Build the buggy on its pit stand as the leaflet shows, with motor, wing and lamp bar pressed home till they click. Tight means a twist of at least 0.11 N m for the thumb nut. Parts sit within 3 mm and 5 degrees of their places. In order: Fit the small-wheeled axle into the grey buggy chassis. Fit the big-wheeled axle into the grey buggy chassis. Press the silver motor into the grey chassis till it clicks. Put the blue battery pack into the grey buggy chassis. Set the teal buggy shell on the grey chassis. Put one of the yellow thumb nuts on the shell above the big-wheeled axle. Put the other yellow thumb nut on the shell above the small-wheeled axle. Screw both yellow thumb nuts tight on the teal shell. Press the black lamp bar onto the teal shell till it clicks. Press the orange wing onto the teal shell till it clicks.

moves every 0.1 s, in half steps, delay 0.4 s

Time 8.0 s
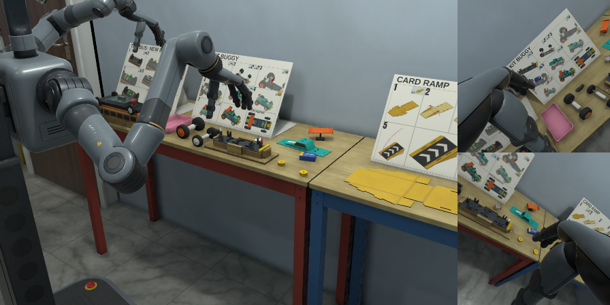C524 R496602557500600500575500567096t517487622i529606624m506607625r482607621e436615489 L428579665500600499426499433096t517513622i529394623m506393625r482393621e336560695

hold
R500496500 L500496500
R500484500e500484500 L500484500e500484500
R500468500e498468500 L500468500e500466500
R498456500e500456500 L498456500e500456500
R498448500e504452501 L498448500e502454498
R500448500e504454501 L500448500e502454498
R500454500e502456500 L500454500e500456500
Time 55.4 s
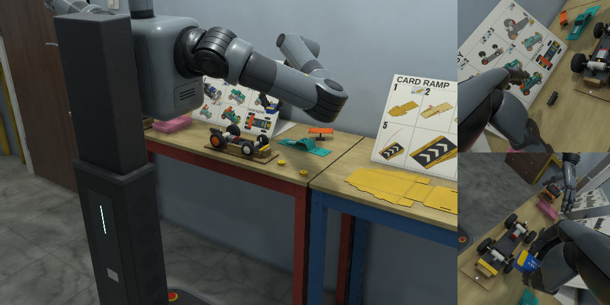C524 R533622622501600500410500543024t517527623i525568624m506568624r487542557e558588529 L460631666500600500408500460096t519528615i531372611m506367617r479366606e360536654

R463552504500432500500
R465554505500434500500
R465556505500434500500e488488563
R469554503500436500500e496466562
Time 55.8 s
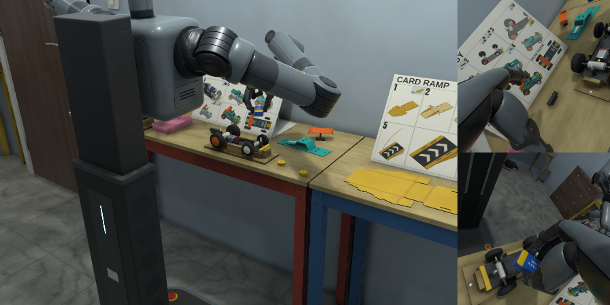C524 R522628623501600500400501492024t517527623i525568624m506568624r487542557e555592544 L460631666500600500408500460096t519528615i531372611m506367617r479366606e360536654

R477546503500444500500e494470554
R482540501500454500500e493476543
R488530500502468500500e493486529
R496518499502478500500
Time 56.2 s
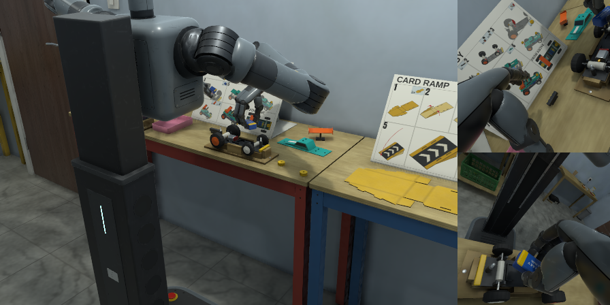C524 R514640624500600500417500444024t517527623i525568624m506568624r487542557e552590558 L460631666500600500408500460096t519528615i531372611m506367617r479366606e360536654

R498510498500488500500
hold
hold
hold
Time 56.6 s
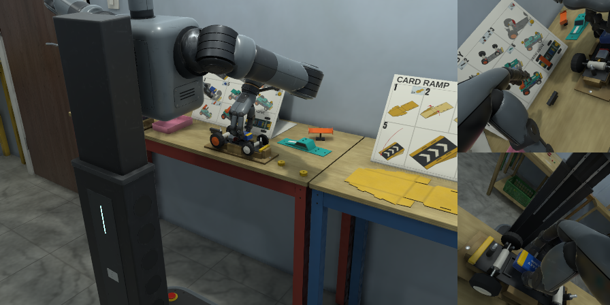C524 R511648625500600500438500421024t517527623i525568624m506568624r487542557e551587565 L460631666500600500408500460096t519528615i531372611m506367617r479366606e360536654

R504502503
R506504503498502500500
R506506503492502513500e496498510
R506506503488500524500e498488516
R504508503493500519500
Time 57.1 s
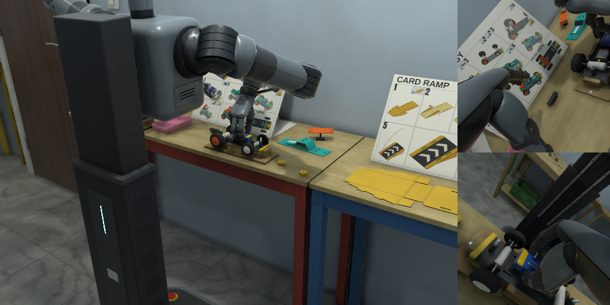C524 R511649625500600500441500419024t517527623i525568624m506568624r487542557e550587566 L460631666500600500408500460096t519528615i531372611m506367617r479366606e360536654

R502508502
R504504501
R506502499501500496500
R502504498506500487500
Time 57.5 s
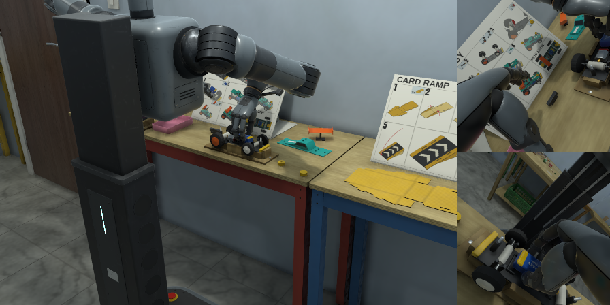C524 R512651625490599494441489420024t517527623i525568624m506568624r487542557e549586568 L460631666500600500408500460096t519528615i531372611m506367617r479366606e360536654

R494506497509500479500
R492506497507500483500
R494506497504500490500
R498504500
